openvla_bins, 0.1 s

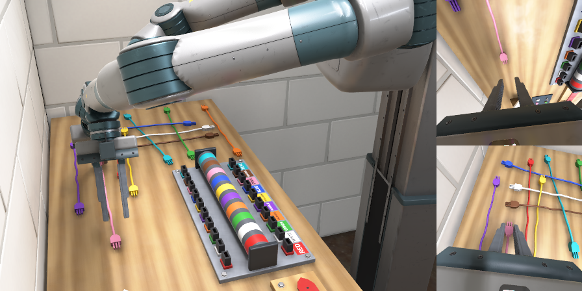R -354 41 1391, -16 52 84, 95 -15 27, 23. L -225 150 1028, 13 99 2, 97 -13 22, 32. Base. Camera 710, -1 -89 -46

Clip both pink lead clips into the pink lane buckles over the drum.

129 127 125 107 131 122 0 125 130 134 117 127 123 64 128 128 128
